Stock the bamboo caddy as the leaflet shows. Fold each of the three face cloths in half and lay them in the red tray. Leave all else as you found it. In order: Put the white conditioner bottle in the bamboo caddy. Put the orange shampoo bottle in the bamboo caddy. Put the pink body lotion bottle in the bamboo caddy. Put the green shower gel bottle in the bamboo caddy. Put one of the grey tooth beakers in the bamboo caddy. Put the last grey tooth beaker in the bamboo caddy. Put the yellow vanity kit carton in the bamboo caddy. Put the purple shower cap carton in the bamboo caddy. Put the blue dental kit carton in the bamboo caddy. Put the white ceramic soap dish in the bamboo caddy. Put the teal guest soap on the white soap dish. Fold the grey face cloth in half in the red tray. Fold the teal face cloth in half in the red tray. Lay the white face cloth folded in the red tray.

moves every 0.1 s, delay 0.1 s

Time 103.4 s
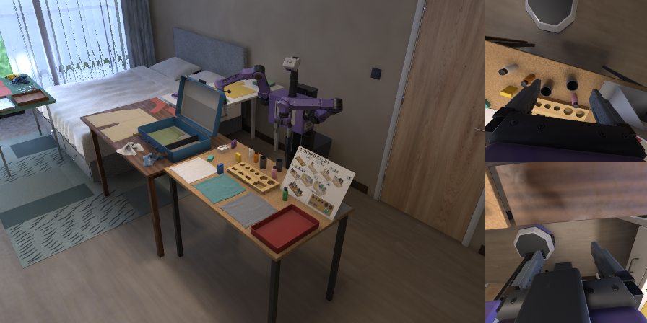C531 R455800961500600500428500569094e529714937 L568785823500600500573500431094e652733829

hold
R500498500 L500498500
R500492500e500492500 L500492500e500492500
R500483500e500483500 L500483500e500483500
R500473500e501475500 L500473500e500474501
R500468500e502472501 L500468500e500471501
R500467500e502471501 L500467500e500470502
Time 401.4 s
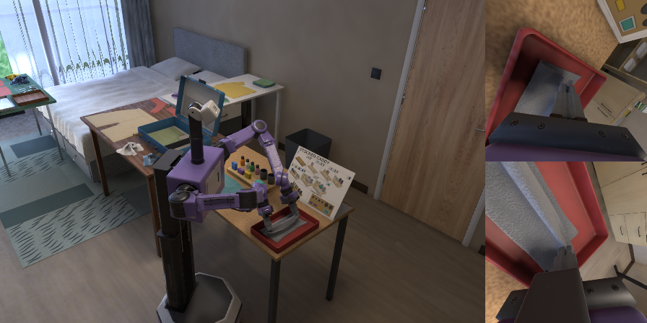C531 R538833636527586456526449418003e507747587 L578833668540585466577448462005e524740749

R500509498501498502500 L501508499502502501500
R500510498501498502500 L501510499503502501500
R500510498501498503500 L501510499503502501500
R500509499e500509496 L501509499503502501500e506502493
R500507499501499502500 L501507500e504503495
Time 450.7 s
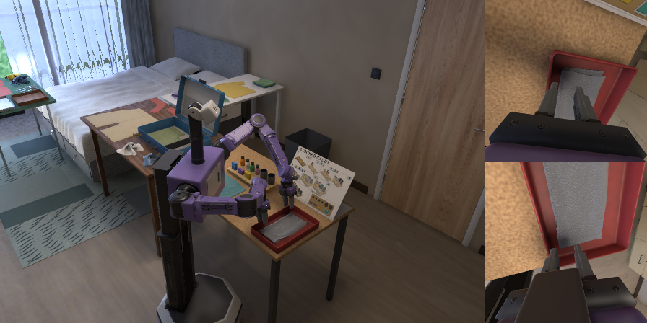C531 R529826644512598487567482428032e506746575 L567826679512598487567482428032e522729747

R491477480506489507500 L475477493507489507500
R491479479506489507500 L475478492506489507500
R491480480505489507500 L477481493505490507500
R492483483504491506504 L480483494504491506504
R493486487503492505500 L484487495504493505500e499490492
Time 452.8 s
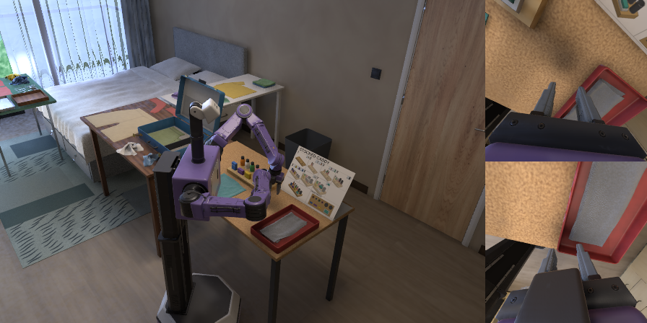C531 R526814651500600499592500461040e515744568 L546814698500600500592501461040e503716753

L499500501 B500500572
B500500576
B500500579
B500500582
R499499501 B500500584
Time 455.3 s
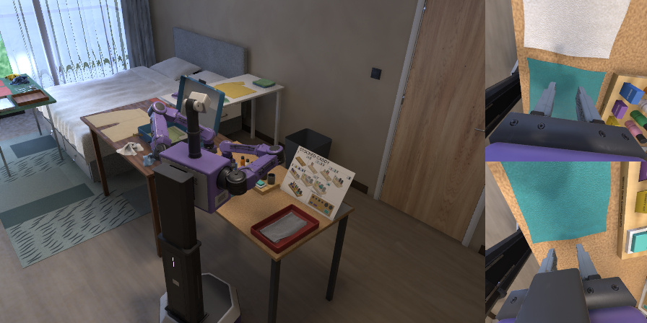C531 R479814729501600499580500560040e545744681 L448814769500600500580500560040e377716759

hold
R500504500 L500504500
R502508500 L501508500
R503515500 L502515501
R504520501 L502520501
R505527501e502518500 L503526501
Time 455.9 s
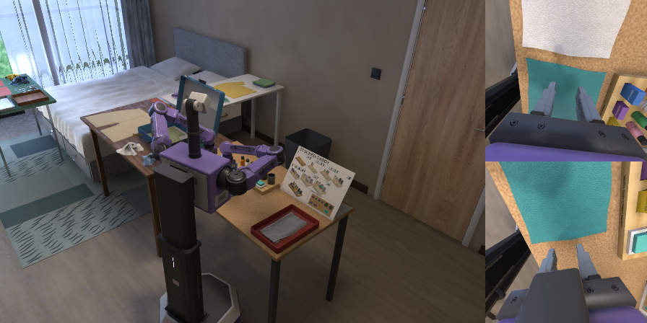C531 R479816729501600500580500560040e545745680 L448816770500600500580500560040e378717760

R505531501e503520499 L503531502
R505534500e503523499 L503534502500499499500
R504535500501499500500 L502535501
R503535500 L501534500
R501535500 L500534500
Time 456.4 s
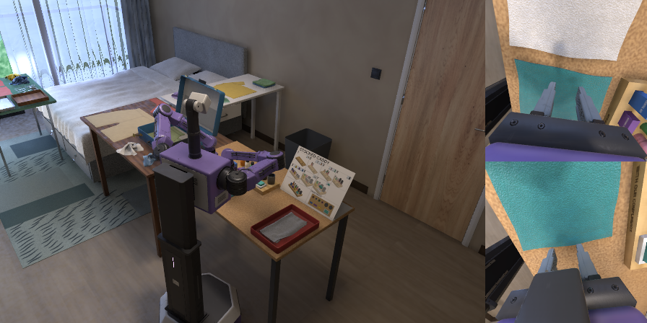C531 R481828729501600499580500560040e546753681 L450828770500600500580500561040e384722764

R500532500e498521500 L500531500
R500528500 L500528500e512514508
R500522499 L500522500e509512506
R500517500 L500516500e506510504
R500510500 L500509499e504506502
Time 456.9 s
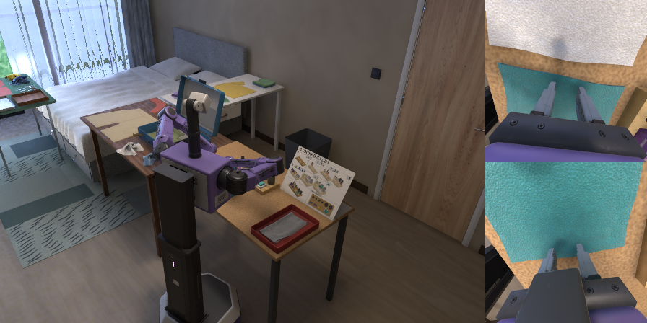C531 R481841729501600500579500561040e545761681 L450841770500600500579500561040e389727767

Le502503501
hold
L500500500
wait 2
L500501500
R500501500 L500502500
R500502500
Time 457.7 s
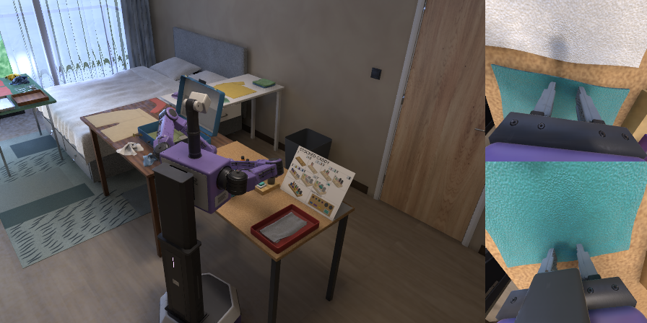C531 R481843729501600500579500561040e544762681 L450843770500600500579500561040e390729767

R500503499 L500503500
R500503499 L500503500
R500503500 L500504500
R500503500
hold
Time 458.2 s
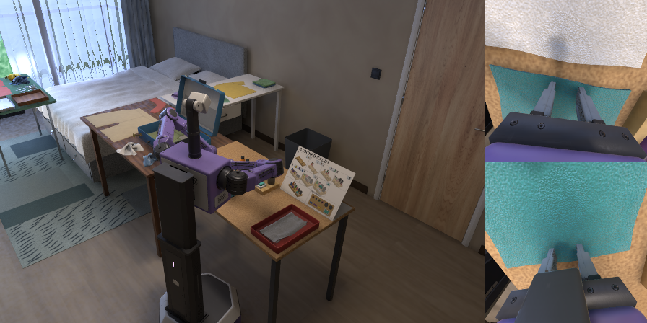C531 R481844729501600500579499561040e544763681 L450844770500600500579500561040e391729768

R500503500500500501490 L500503500500500500490
R500502500500500501490 L500503500500500500490
hold
R501503500
R501503500499500500492 L500502500500500500492
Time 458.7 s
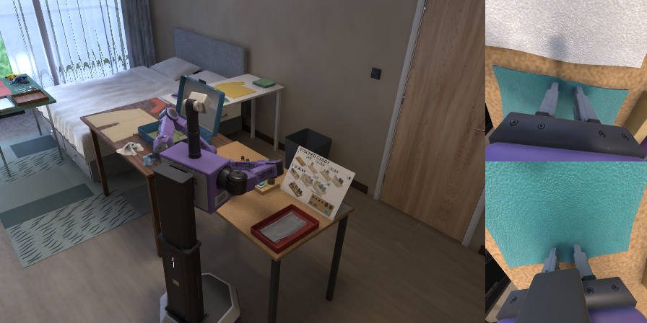C531 R481844729500600501579500561031e545763681 L450844770500600500579500561031e391729768

hold
hold
L500503501
R500503500500500500493 L500503501500500500493
hold
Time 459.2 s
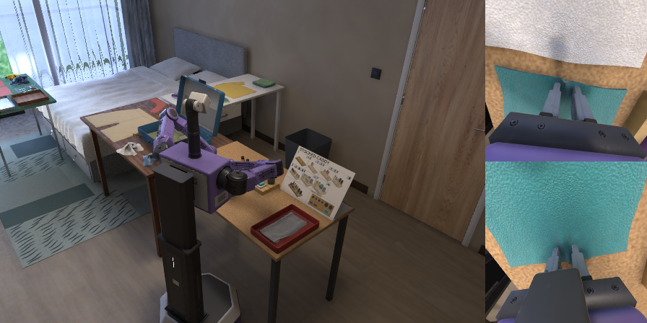C531 R481844729500600500579500561018e545763681 L450844770500600500579500561018e391729768

L500502500
hold
R500502500500500500492 L500503500500500500492
hold
R500503499
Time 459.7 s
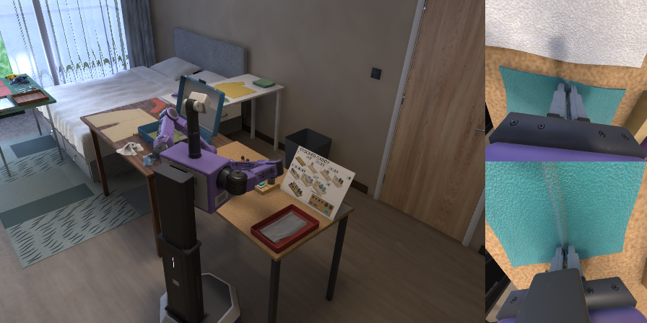C531 R481844729500600500579500561010e545763681 L450844770500600500579500561010e391729768

L500502501
R500503500499500500495 L500502501500500500495
R500503500499500500495 L500502501500500500495
hold
L500503501
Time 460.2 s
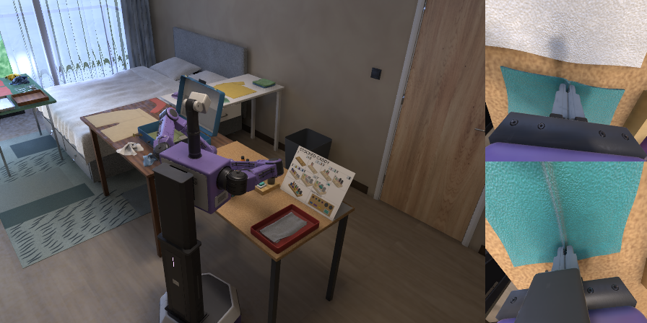C531 R481844729500600500579500561005e544763681 L450844770500600500580500561005e391729768

hold
R500503499500500500490 L500502501500500500490
hold
L500503501
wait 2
R500499499 L500499501
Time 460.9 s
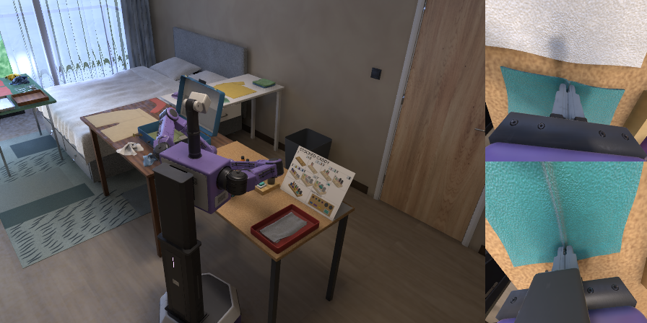C531 R481844729500600501579499561004e545763681 L450844770500600500580500561004e391729768

R500495500 L500495501
R501488500 L500488501
R501481500 L500481501
R500475499e503486499 L500475500
R500471499e504484498 L500470499
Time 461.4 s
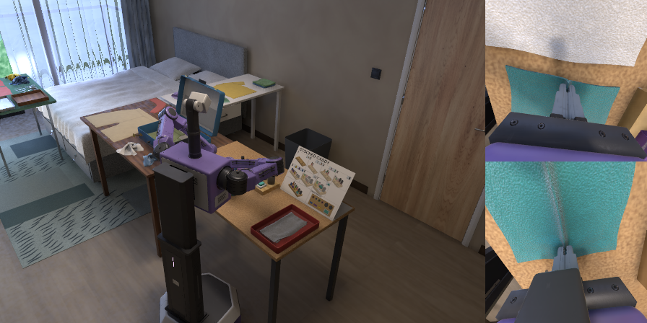C531 R481840729500600500579500561004e545760681 L450840771500600500580499561004e390727767

R500468499e504482498 L500468500
R500467500499500500500e503480499 L500467500
R500467500e501480499 L500467500e491491493
R500467500e501480499 L500467500e487486492
R500467500e501480498 L500467500e488487492
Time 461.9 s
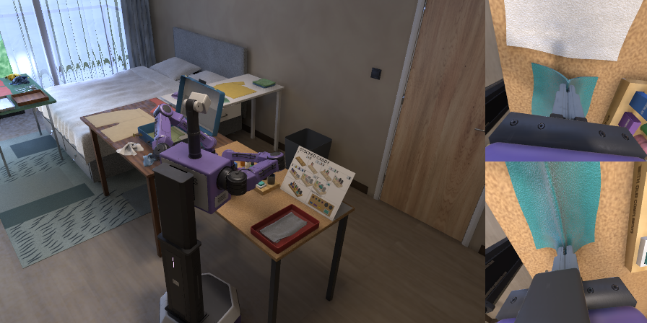C531 R481827729500600500579500561004e546753680 L450827770500600500580499560004e384721763

R500467500e502480497 L500467500
R501467500e500481498 L500467500499499501500
R501467500e500479497 L500467500
R500467500e500481497 L500467501
R500467500e499480497 L500467501
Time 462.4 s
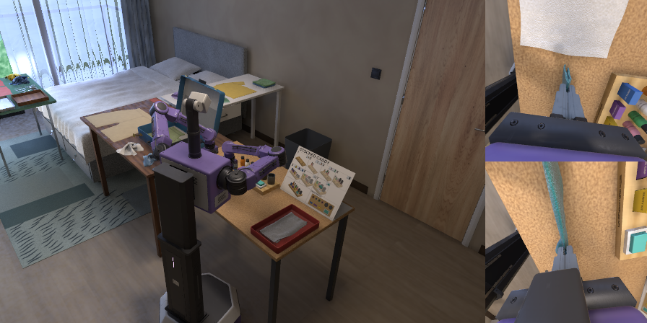C531 R481814729500600500579500561004e547745679 L450814771500600500579500561004e379716760

R500470500e498483498 L500470501500500500500
R500474499e498485498 L500474500
R500479500 L500479500
R500485500 L500484500
R501491500 L500490500
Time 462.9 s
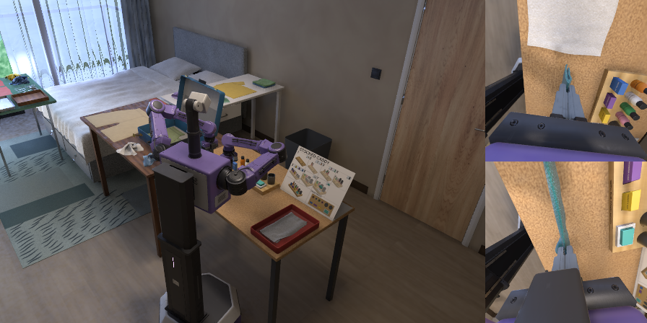C531 R481802729500600500579500561004e547738678 L450802771500600500579500561004e375713756

hold
hold
hold
hold
hold
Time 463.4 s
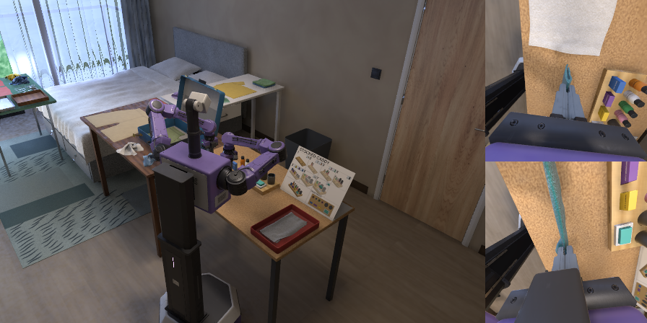C531 R481801729500600500579501561004e547737677 L450801771500600500579500561004e375712756

hold
hold
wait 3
B500500499
B500500494
B500500486
